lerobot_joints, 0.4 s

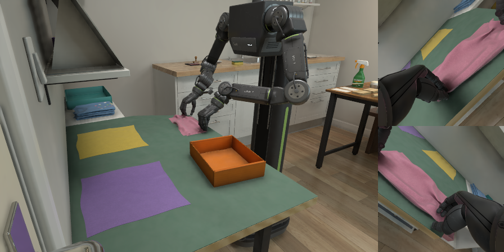R joints 5 35 -56 117 -14 -71 67, 373 -107 20, 7 0 -100, 100 0 7, 20, tips 13 23 105, 18 56 105, 3 56 105, -11 56 102, -23 58 92. L joints 2 30 -50 114 -13 -67 57, 387 93 14, 7 0 -100, -100 7 -7, 0, tips 12 -30 106, 18 -41 105, 3 -39 106, -11 -39 102, -23 -39 92. Torso joints 800. Base. Camera 876 1014 435, -38 -85 -37, -91 41 -1
{"right_j1.pos": 5.4, "right_j2.pos": 35.3, "right_j3.pos": -56.4, "right_j4.pos": 117.5, "right_j5.pos": -13.6, "right_j6.pos": -70.7, "right_j7.pos": 67.0, "right_grip.pos": 25, "right_thumb_x.pos": 12.6, "right_thumb_y.pos": 23.2, "right_thumb_z.pos": 104.8, "right_index_x.pos": 17.8, "right_index_y.pos": 55.7, "right_index_z.pos": 105.2, "right_middle_x.pos": 3.1, "right_middle_y.pos": 55.7, "right_middle_z.pos": 105.4, "right_ring_x.pos": -10.9, "right_ring_y.pos": 56.2, "right_ring_z.pos": 101.8, "right_little_x.pos": -23.2, "right_little_y.pos": 57.7, "right_little_z.pos": 91.6, "left_j1.pos": 2.3, "left_j2.pos": 29.9, "left_j3.pos": -50.1, "left_j4.pos": 113.9, "left_j5.pos": -12.9, "left_j6.pos": -66.6, "left_j7.pos": 57.0, "left_grip.pos": 0, "left_thumb_x.pos": 12.1, "left_thumb_y.pos": -30.1, "left_thumb_z.pos": 106.3, "left_index_x.pos": 17.8, "left_index_y.pos": -41.1, "left_index_z.pos": 105.1, "left_middle_x.pos": 3.3, "left_middle_y.pos": -39.0, "left_middle_z.pos": 105.9, "left_ring_x.pos": -11.0, "left_ring_y.pos": -38.8, "left_ring_z.pos": 102.1, "left_little_x.pos": -23.3, "left_little_y.pos": -39.5, "left_little_z.pos": 91.7, "t1.pos": 799.7, "forward.pos": 0.0, "left.pos": 0.0, "turn_left.pos": 0.0}

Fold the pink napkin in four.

{"right_j1.pos": 6.1, "right_j2.pos": 34.6, "right_j3.pos": -56.4, "right_j4.pos": 115.8, "right_j5.pos": -13.3, "right_j6.pos": -69.9, "right_j7.pos": 66.7, "right_grip.pos": 25, "right_thumb_x.pos": 12.6, "right_thumb_y.pos": 23.0, "right_thumb_z.pos": 104.9, "right_index_x.pos": 17.8, "right_index_y.pos": 55.9, "right_index_z.pos": 105.2, "right_middle_x.pos": 3.0, "right_middle_y.pos": 55.4, "right_middle_z.pos": 105.2, "right_ring_x.pos": -10.8, "right_ring_y.pos": 56.4, "right_ring_z.pos": 101.8, "right_little_x.pos": -23.5, "right_little_y.pos": 57.4, "right_little_z.pos": 92.2, "left_j1.pos": 2.4, "left_j2.pos": 29.8, "left_j3.pos": -50.1, "left_j4.pos": 113.3, "left_j5.pos": -13.1, "left_j6.pos": -66.1, "left_j7.pos": 57.1, "left_grip.pos": 0, "left_thumb_x.pos": 17.1, "left_thumb_y.pos": -69.6, "left_thumb_z.pos": 85.5, "left_index_x.pos": 15.6, "left_index_y.pos": -23.9, "left_index_z.pos": 96.3, "left_middle_x.pos": 4.5, "left_middle_y.pos": -29.1, "left_middle_z.pos": 100.6, "left_ring_x.pos": -11.0, "left_ring_y.pos": -39.4, "left_ring_z.pos": 102.1, "left_little_x.pos": -23.4, "left_little_y.pos": -40.2, "left_little_z.pos": 91.7, "t1.pos": 799.5, "forward.pos": 0.0, "left.pos": 0.1, "turn_left.pos": 0.0}
